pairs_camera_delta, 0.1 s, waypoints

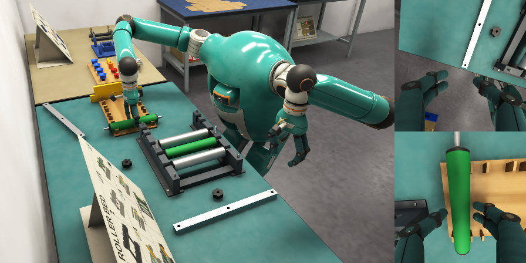R -261 -48 1346, -2 83 56, -43 -52 74, 46, tips 0 -32 145, 12 31 146, -12 31 146. L 248 67 932, -3 83 56, -65 -44 62, 46, tips 0 33 146, 12 -30 147, -12 -30 147. Base. Camera 765, 2 -83 -56

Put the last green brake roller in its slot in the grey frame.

R: position x=+0 y=+5 z=+4 rotation rx=+0.1 ry=-0.6 rz=-0.1 grip=-1 thumb thumb_x=+0 thumb_y=+0 thumb_z=+0 index index_x=+0 index_y=-1 index_z=+0 middle middle_x=+0 middle_y=+0 middle_z=+0 | L: position x=+0 y=+1 z=+1 rotation rx=+0.4 ry=+0.2 rz=-0.3 thumb thumb_x=+0 thumb_y=+0 thumb_z=+0 index index_x=+0 index_y=+0 index_z=+0 middle middle_x=+0 middle_y=+0 middle_z=+0 | base forward=+0 left=+0 turn_left=+0.0
